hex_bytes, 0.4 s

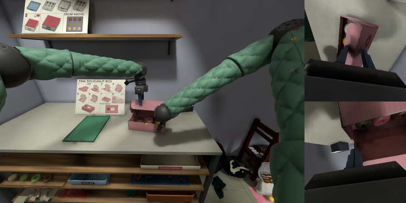R 82 386 639, 14 52 84, -99 0 16, 1. L -72 321 686, 1 100 3, 15 -3 99, 40. Base. Camera 508, 0 42 91, 100 0 0

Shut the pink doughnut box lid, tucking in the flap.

7FE8007F5800800800FFF8087EF7FF800800800A2F800800800
